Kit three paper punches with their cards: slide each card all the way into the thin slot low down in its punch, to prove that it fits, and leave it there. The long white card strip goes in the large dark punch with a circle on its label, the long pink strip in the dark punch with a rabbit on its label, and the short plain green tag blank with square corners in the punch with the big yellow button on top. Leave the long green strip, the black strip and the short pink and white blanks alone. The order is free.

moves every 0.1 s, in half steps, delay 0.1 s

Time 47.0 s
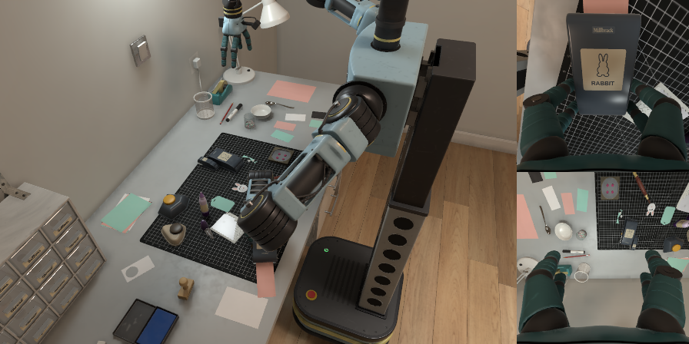C545 R476648549500600500461500408112t519434631i519566631m481566631r481434631e549605569 L494739426500600494400500497066t518541631i519459631m481459631r481541631e499645364

hold
hold
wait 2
L503496501t500468493m500549482r500452483
hold
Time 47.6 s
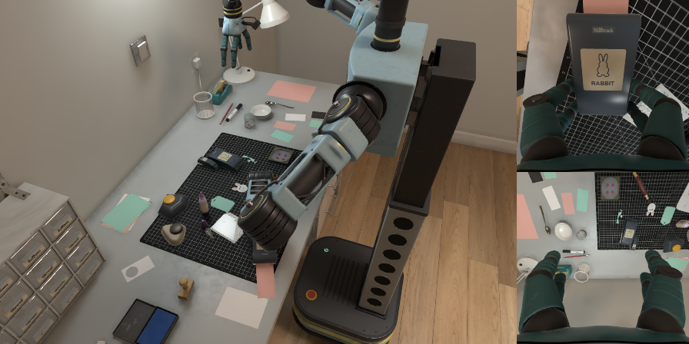C545 R476648549500600500461500408112t519434631i519566631m481566631r481434631e549605569 L494740426500600494400500497066t518541631i519459631m481459631r481541631e499645364

L503496503
hold
hold
hold
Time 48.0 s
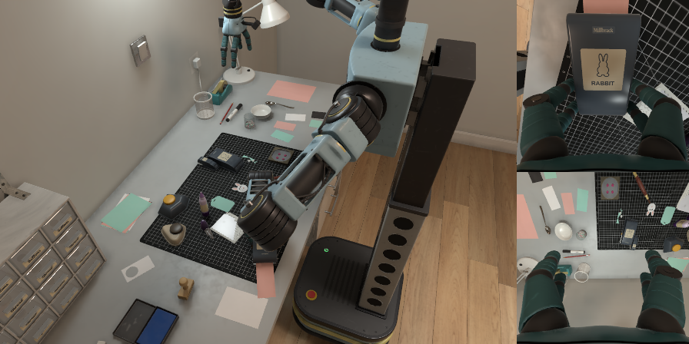C545 R476648549500600500461500408112t519434631i519566631m481566631r481434631e549605570 L494739426500600494400500497066t518541631i519459631m481459631r481541631e498645364

hold
L502500499500500500500t500475496i500539490m500539489r500462490
Lt500492500i500514499m500514499r500487499
Lt500501500i500499500m500499500r500501500
L502496499t500503500i500497500m500497500r500503500
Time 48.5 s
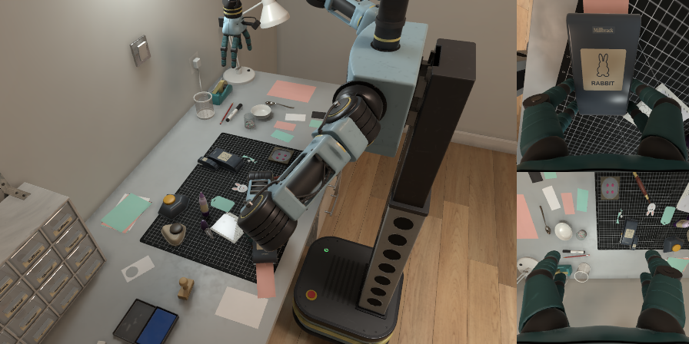C545 R476648549500600500461500408112t519434631i519566631m481566631r481434631e549605570 L494740426500600494400500497068t518542631i519458631m481458631r481542631e498645364

L503482501t500505500i500495500m500495500r500505500
L504466499t500506500i500494500m500494500r500506500
L503448490i500496500m500496500
L503440481t500502500i500498500m500498500r500503500
